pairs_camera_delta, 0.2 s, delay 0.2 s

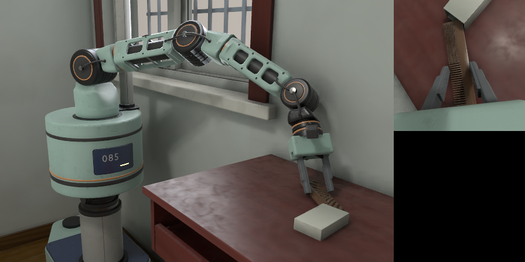R 265 135 828, 9 93 -35, -100 8 -4, 38. Camera 350, 1 -97 -26

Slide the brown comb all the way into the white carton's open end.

position x=+0 y=-1 z=-1 rotation rx=+0.0 ry=-0.3 rz=+0.2 grip=+12
